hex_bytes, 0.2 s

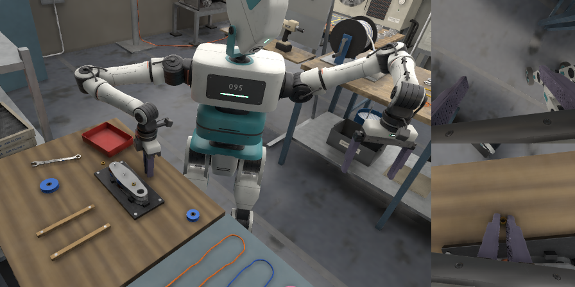R -171 832 874, 0 100 -1, 50 -1 -87, 12. L 518 604 704, 0 100 0, -99 0 11, 128. Base. Camera 845, 6 61 79, 100 -9 0

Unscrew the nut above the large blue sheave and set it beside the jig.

800800800800800800C8D800800800800800800000800800800
